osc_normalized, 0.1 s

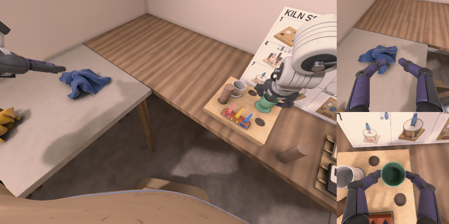R 495 -293 75, 44 -31 -84, -57 -82 0, 49, tips 0 -32 146, 0 33 146. L 393 433 191, 73 -13 -67, -17 -98 0, 25, tips 0 21 146, 0 -21 146. Base. Camera 97 15 478, 55 10 -83, 18 -98 0

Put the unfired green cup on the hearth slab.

[0.000, 0.000, 0.000, 0.000, 0.000, 0.000, 0.46, 0.000, 0.000, 0.000, 0.000, 0.000, 0.000, 0.000, 0.000, 0.000, 0.000, 0.000, 0.000, 0.60, 0.000, 0.000, 0.000, 0.000, 0.000, 0.000, 0.000, 0.000, 0.000]
